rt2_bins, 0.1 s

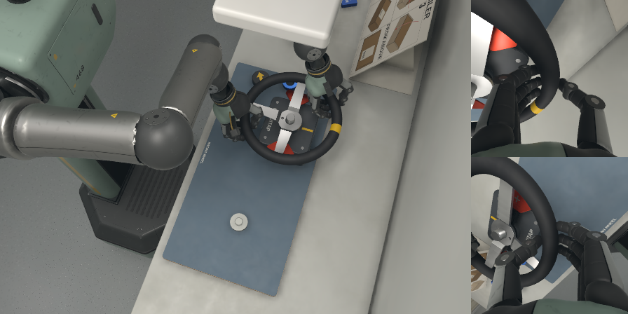R 463 52 157, 32 0 -95, -80 -54 -27, 22, tips 0 -19 144, 23 18 145, 0 20 146, -23 18 146. L 661 186 155, 38 -6 -92, 79 54 29, 22, tips 0 21 144, 23 -18 146, 0 -19 146, -23 -21 146. Base. Camera 657 -437 1283, -16 33 -93, 94 32 -5

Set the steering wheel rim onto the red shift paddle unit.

0 128 128 128 128 128 128 209 128 126 129 128 130 128 128 130 128 128 130 128 128 128 128 128 128 128 209 128 130 129 128 126 128 128 126 128 128 126 128 128 128 128
